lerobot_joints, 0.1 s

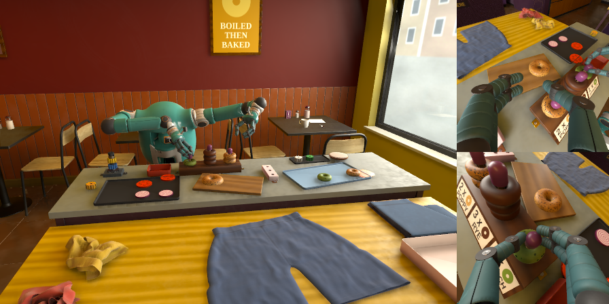R joints 120 34 -72 108 -126 63 -47, 509 180 964, 51 57 -65, 85 -48 24, 18, tips 0 -19 145, 12 14 145, -12 19 147. L joints -18 101 60 85 -44 62 -133, 540 455 1078, 63 -53 -57, -64 -77 0, 32, tips 0 25 146, 12 -24 146, -12 -24 147. Torso joints 370. Base. Camera 2066 269 1514, -94 7 -33, 8 100 0
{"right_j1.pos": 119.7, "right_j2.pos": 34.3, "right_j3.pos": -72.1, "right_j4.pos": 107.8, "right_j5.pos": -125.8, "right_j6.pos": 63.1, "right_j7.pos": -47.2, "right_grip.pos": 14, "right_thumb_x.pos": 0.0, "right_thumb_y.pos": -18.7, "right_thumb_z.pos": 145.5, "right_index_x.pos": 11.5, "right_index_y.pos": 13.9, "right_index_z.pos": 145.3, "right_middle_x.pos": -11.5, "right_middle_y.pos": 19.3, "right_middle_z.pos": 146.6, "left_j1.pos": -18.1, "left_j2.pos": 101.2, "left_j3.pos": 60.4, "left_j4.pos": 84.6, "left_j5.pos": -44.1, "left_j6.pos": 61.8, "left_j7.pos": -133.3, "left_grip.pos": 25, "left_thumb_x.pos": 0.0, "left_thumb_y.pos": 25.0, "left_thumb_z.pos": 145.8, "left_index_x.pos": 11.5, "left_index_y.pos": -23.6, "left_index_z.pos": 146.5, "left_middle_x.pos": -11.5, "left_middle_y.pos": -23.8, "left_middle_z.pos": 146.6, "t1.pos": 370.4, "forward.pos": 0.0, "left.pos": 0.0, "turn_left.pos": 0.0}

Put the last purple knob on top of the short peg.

{"right_j1.pos": 119.1, "right_j2.pos": 34.2, "right_j3.pos": -72.5, "right_j4.pos": 108.1, "right_j5.pos": -126.7, "right_j6.pos": 63.0, "right_j7.pos": -46.8, "right_grip.pos": 2, "right_thumb_x.pos": 0.0, "right_thumb_y.pos": -13.9, "right_thumb_z.pos": 143.6, "right_index_x.pos": 11.5, "right_index_y.pos": 14.1, "right_index_z.pos": 145.2, "right_middle_x.pos": -11.5, "right_middle_y.pos": 13.4, "right_middle_z.pos": 144.7, "left_j1.pos": -18.1, "left_j2.pos": 101.2, "left_j3.pos": 60.4, "left_j4.pos": 84.6, "left_j5.pos": -44.1, "left_j6.pos": 61.8, "left_j7.pos": -133.3, "left_grip.pos": 25, "left_thumb_x.pos": 0.0, "left_thumb_y.pos": 25.1, "left_thumb_z.pos": 145.8, "left_index_x.pos": 11.5, "left_index_y.pos": -23.7, "left_index_z.pos": 146.4, "left_middle_x.pos": -11.5, "left_middle_y.pos": -23.9, "left_middle_z.pos": 146.5, "t1.pos": 370.4, "forward.pos": -0.1, "left.pos": 0.0, "turn_left.pos": 0.0}
